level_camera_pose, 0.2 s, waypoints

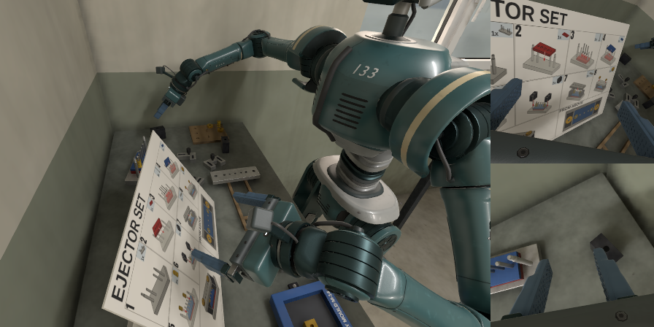R -301 426 899, -62 79 -4, -5 1 100, 49. L -14 331 280, -72 40 56, 49 -28 83, 110. Base. Camera 1424, 4 58 81, 100 -7 0
R425606475438579496495501600049 L496583320428540556549472583110 B500500500

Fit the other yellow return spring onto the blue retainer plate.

R426607484439579507512501599049
